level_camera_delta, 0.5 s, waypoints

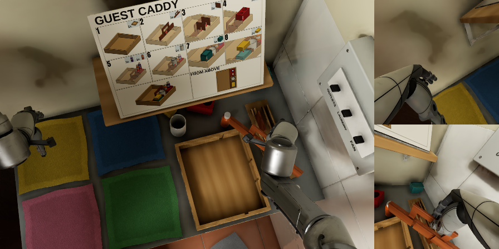R 267 1018 320, -8 100 6, 60 0 80, 1, tips 17 42 134, 24 60 136, 7 59 135, -11 59 130. L -429 983 324, 0 100 0, 32 0 -95, 104, tips 9 10 133, 25 -112 135, 6 -113 135, -11 -113 131. Base. Camera 2083, 1 94 34, 100 -1 0

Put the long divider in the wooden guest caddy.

R454501468500431501499t500527488i498483492m499492496r500497499 L500500500500500500500 B500500500
